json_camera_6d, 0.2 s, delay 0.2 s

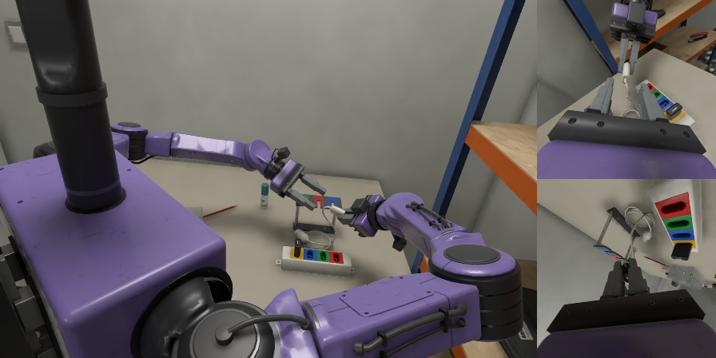R 204 99 928, -40 12 91, -59 73 -35, 13. L 129 52 950, 81 57 -18, -59 73 -35, 45. Base. Camera 1468, 6 -87 -49
{"right": {"position": [0.204, 0.099, 0.928], "rotation": [0.704, 0.673, 0.225, -0.585, 0.730, -0.353], "gripper": 0.013}, "left": {"position": [0.129, 0.052, 0.950], "rotation": [0.070, -0.387, -0.919, -0.589, 0.728, -0.352], "gripper": 0.045}, "base": [0.000, 0.000, 0.000]}

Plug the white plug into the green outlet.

{"right": {"position": [0.204, 0.099, 0.928], "rotation": [0.705, 0.673, 0.226, -0.585, 0.731, -0.353], "gripper": 0.000}, "left": {"position": [0.157, 0.070, 0.944], "rotation": [0.069, -0.396, -0.916, -0.579, 0.732, -0.360], "gripper": 0.045}, "base": [0.000, 0.000, 0.000]}
